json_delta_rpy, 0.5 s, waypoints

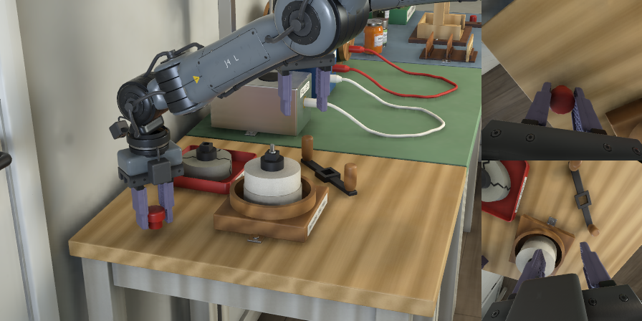R 291 -138 173, 0 1 -100, -82 -57 0, 56. L 486 81 33, 0 0 -100, -65 -76 0, 33. Base. Camera -62 1144 647, 32 -86 -40, -94 -34 -3

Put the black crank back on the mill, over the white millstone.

{"right": {"position": {"x": -24.1, "y": -81.2, "z": -97.3}, "rotation": {"roll": -0.5, "pitch": -0.2, "yaw": 10.6}}, "left": {"position": {"x": 0.0, "y": 0.3, "z": 0.2}, "grip": 0.00}}
